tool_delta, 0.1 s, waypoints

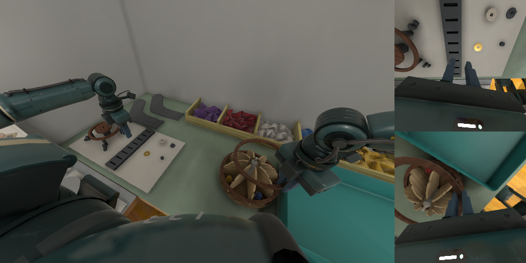R 244 360 168, 0 100 0, 27 0 -96, 10. L -297 381 400, 0 100 0, 76 0 -64, 24. Base. Head 26 43. Camera 1324, 0 68 73, 100 0 0

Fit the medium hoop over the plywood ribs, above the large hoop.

R478490533501500507490 L480412500500500491500 B500499500 E500499
